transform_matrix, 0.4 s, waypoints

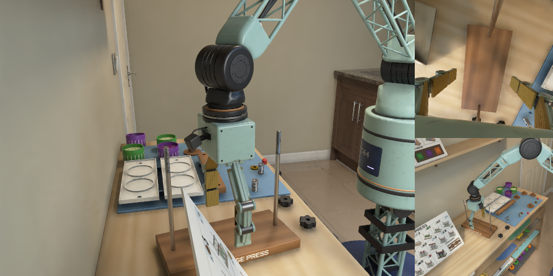R 812 460 67, 0 0 -100, 17 -99 0, 160. Camera 957 1107 486, -16 -93 -32, -98 17 -3
matrix: 0.985 0.170 0.001 0.812 0.170 -0.985 0.003 0.460 0.001 -0.003 -1.000 0.067; gripper: 0.160

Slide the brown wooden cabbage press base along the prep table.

matrix: 0.985 0.171 0.001 0.811 0.171 -0.985 0.003 0.461 0.002 -0.003 -1.000 0.016
